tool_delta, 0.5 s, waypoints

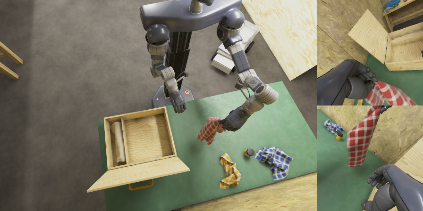R 134 997 415, 13 99 -10, 40 -15 -91, 40, tips 15 20 124, 21 74 125, 4 74 125, -13 75 121, -27 77 110. L 328 838 257, -14 99 1, 72 10 69, 0, tips 18 -50 121, 29 -56 126, 4 -49 123, -12 -48 121, -28 -50 109. Base. Camera 2060, 0 92 39, 100 0 0

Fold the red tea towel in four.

R500501500500500499501t500500500i500500500m500499500r500500500l500500500 L487546493500500500501t502478487i491518491m501504498r500500500l500499500 B500499500
